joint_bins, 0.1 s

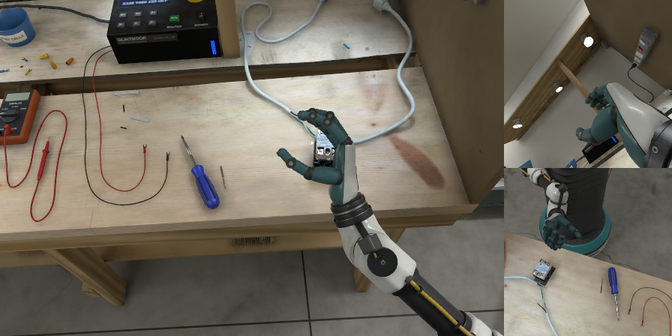R joints -2 9 118 73 23 -3, 525 -271 210, 92 27 28, 9 -84 53, 54, tips 14 13 124, 21 81 126, 4 81 125, -12 82 122, -27 84 109. Torso joints 341. Camera 275 58 770, 40 -36 -85, -73 -68 -6

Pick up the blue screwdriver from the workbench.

129 129 129 147 132 110 142 128 128 128 128 128 128 128 128 128 128 128 128 128 128 128 128
